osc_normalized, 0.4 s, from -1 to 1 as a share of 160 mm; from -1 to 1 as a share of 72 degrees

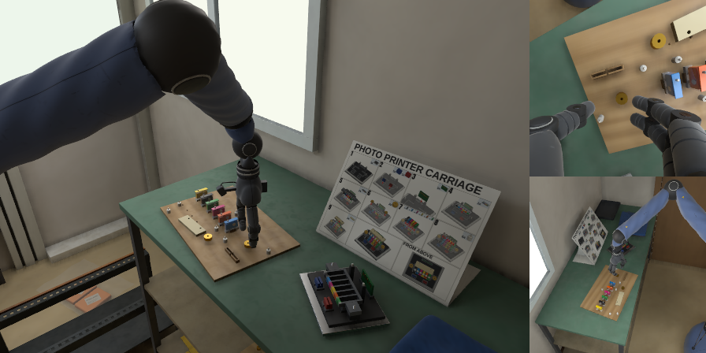R 153 -939 73, -1 0 -100, 97 -26 -1, 57, tips 0 -48 177, 15 32 178, -15 32 178. Base. Camera -691 -567 736, 79 -39 -47, -45 -89 -1

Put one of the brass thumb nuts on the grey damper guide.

[0.036, 0.018, -0.099, 0.000, 0.000, 0.000, 0.60, 0.000, 0.102, 0.000, 0.000, -0.018, 0.000, 0.000, -0.017, 0.000, 0.000, 0.000, 0.000]
